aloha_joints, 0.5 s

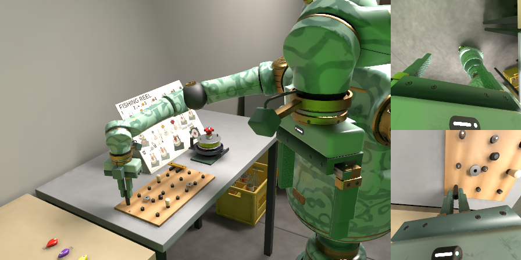R joints 80 32 -88 54 -125 93 116, 595 -299 55, -1 0 -100, -86 51 1, 12. L joints -3 132 18 105 164 -102 55, 391 372 401, 0 0 -100, 0 -100 0, 110. Torso joints 365. Base. Camera 639 707 670, -25 -89 -38, -96 29 -4
[-0.054, 2.312, 0.319, 1.828, 2.860, -1.787, 0.962, 1.00, 1.400, 0.553, -1.537, 0.942, -2.176, 1.619, 2.017, 0.11, 0.365, 0.000, 0.000, 0.000]

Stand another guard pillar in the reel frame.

[-0.053, 2.312, 0.319, 1.830, 2.860, -1.787, 0.963, 1.00, 1.425, 0.743, -1.536, 1.199, -2.183, 1.660, 2.072, 0.07, 0.365, 0.000, 0.000, 0.000]
